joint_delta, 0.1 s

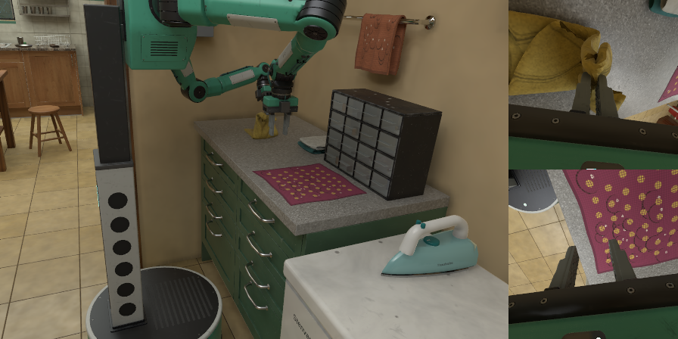R joints 90 51 -124 126 -111 63 -6, 414 -234 1100, 0 0 -100, 100 -7 0, 40. L joints 25 8 9 77 32 -108 -6, 614 285 1026, -3 -46 -89, -5 -89 46, 8. Torso joints 935. Base. Camera -186 -1394 1485, 38 85 -38, 92 -39 5

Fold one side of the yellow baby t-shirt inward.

L502500521480528504481499 B500500500
